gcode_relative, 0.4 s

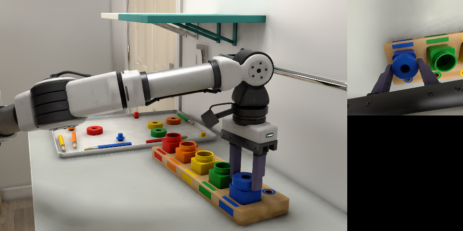R 759 -394 75, 0 0 -100, -19 98 0, 53. Base. Camera 355 -1025 402, 35 90 -26, 93 -36 1

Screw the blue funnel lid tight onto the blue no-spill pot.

G91 G1 X-0.4 Y-0.2 Z0.3 A0.0 B0.0 C0.0 S64.4
